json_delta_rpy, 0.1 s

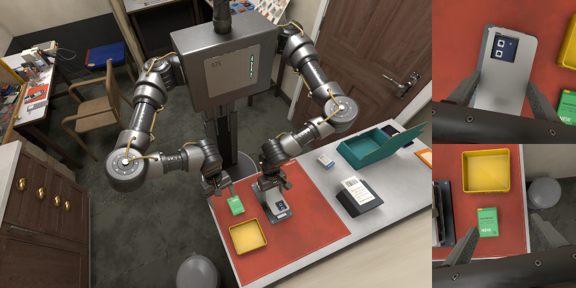R 458 -195 142, 37 5 -93, 14 -99 0, 85. L 494 26 66, 32 0 -95, 1 -100 0, 75. Base. Camera 744 -252 940, -57 13 -81, 35 93 -9

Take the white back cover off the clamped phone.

{"left": {"position": {"x": -0.4, "y": 3.4, "z": 4.9}, "grip": 0.58}}
